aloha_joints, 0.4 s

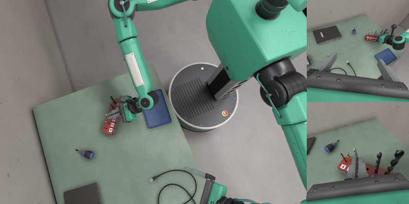R joints 91 5 -113 93 -151 84 -67, 682 56 927, 86 -11 -49, -13 -99 -1, 5. L joints 10 81 17 116 -73 70 -15, 523 415 1163, 56 -53 -64, -67 -74 2, 110. Torso joints 618. Camera 572 282 1820, -10 -23 -97, -93 37 1
[0.178, 1.406, 0.290, 2.016, -1.271, 1.214, -0.259, 1.00, 1.583, 0.083, -1.969, 1.629, -2.643, 1.458, -1.166, 0.05, 0.618]

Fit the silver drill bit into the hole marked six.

[0.178, 1.406, 0.290, 2.016, -1.271, 1.214, -0.259, 1.00, 1.567, 0.079, -1.978, 1.615, -2.651, 1.447, -1.159, 0.00, 0.618]
